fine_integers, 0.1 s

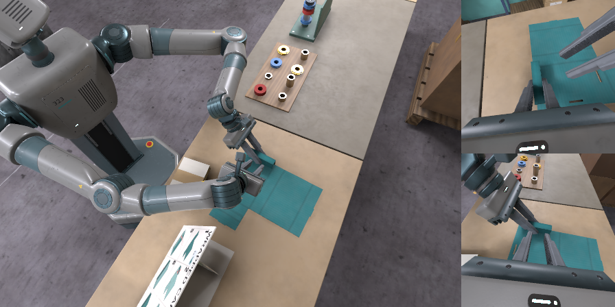R 730 222 965, -13 70 -70, 98 19 0, 32. L 706 286 901, 61 7 -79, 13 -99 1, 23. Base. Camera 962 -132 1855, -33 34 -88, 77 64 -4
73045,22156,96546,-15613,-18938,-6523,3215,70571,28630,90052,-29351,-2053,-10079,2276,0,0,0

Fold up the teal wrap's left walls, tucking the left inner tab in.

73041,22140,96525,-15615,-18937,-6519,3215,72071,33485,90109,-29509,-1128,-10187,2104,1,5,0
